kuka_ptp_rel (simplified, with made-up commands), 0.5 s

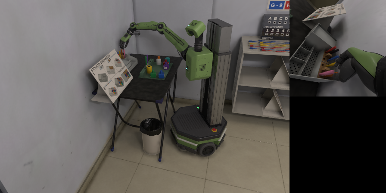R joints -37 133 47 58 92, 591 -544 869, 25 -24 -94, 77 64 4, 22, tips 15 28 125, 24 65 125, 6 65 125, -10 40 66. Torso joints 339. Base. Camera 773 1611 1628, -14 -84 -53, -98 20 -6

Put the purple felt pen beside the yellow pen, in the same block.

PTP_REL {A1 7.84, A2 -1.82, A3 6.83, A4 9.80, A5 -11.67}
GRIP(22.5)
